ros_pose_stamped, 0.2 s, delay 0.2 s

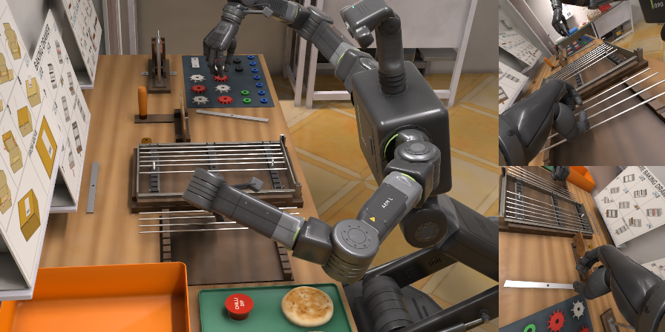R 473 -332 972, 0 0 -100, 63 77 0, 22, tips 15 28 124, 24 65 125, 6 65 125, -10 40 66, -21 40 59. L 520 209 875, -16 -23 -96, -1 97 -23, 4, tips 18 -33 106, 18 -61 108, 6 -43 74, -10 -41 66, -21 -39 59. Base. Camera 639 1454 1803, -12 -83 -54, -99 11 5
right_pose: {position: {x: 0.4734, y: -0.3316, z: 0.9717}, orientation: {x: -0.337, y: -0.942, z: -0.001, w: 0.000}}
right_gripper: {position: 0.0218}
right_thumb: {thumb_x: 0.0150, thumb_y: 0.0284, thumb_z: 0.1239}
right_index: {index_x: 0.0242, index_y: 0.0651, index_z: 0.1251}
right_middle: {middle_x: 0.0062, middle_y: 0.0653, middle_z: 0.1250}
right_ring: {ring_x: -0.0099, ring_y: 0.0405, ring_z: 0.0659}
right_little: {little_x: -0.0211, little_y: 0.0395, little_z: 0.0594}
left_pose: {position: {x: 0.5204, y: 0.2093, z: 0.8747}, orientation: {x: -0.004, y: -0.990, z: 0.115, w: 0.083}}
left_gripper: {position: 0.0040}
left_thumb: {thumb_x: 0.0177, thumb_y: -0.0332, thumb_z: 0.1057}
left_index: {index_x: 0.0184, index_y: -0.0610, index_z: 0.1076}
left_middle: {middle_x: 0.0064, middle_y: -0.0434, middle_z: 0.0738}
left_ring: {ring_x: -0.0099, ring_y: -0.0406, ring_z: 0.0657}
left_little: {little_x: -0.0212, little_y: -0.0394, little_z: 0.0591}
base: {forward: 0.0000, left: 0.0000, turn_left: 0.000}

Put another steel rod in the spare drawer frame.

right_pose: {position: {x: 0.4735, y: -0.3317, z: 0.9712}, orientation: {x: -0.337, y: -0.942, z: -0.001, w: 0.000}}
right_gripper: {position: 0.0223}
right_thumb: {thumb_x: 0.0148, thumb_y: 0.0284, thumb_z: 0.1239}
right_middle: {middle_x: 0.0062, middle_y: 0.0653, middle_z: 0.1249}
right_ring: {ring_x: -0.0100, ring_y: 0.0406, ring_z: 0.0652}
right_little: {little_x: -0.0216, little_y: 0.0394, little_z: 0.0589}
left_pose: {position: {x: 0.5199, y: 0.2384, z: 0.8539}, orientation: {x: -0.005, y: -0.988, z: 0.132, w: 0.082}}
left_gripper: {position: 0.0042}
left_thumb: {thumb_x: 0.0177, thumb_y: -0.0331, thumb_z: 0.1058}
left_index: {index_x: 0.0184, index_y: -0.0610, index_z: 0.1075}
left_middle: {middle_x: 0.0064, middle_y: -0.0434, middle_z: 0.0739}
left_ring: {ring_x: -0.0100, ring_y: -0.0407, ring_z: 0.0655}
left_little: {little_x: -0.0217, little_y: -0.0397, little_z: 0.0590}
base: {forward: 0.0000, left: -0.0001, turn_left: 0.000}
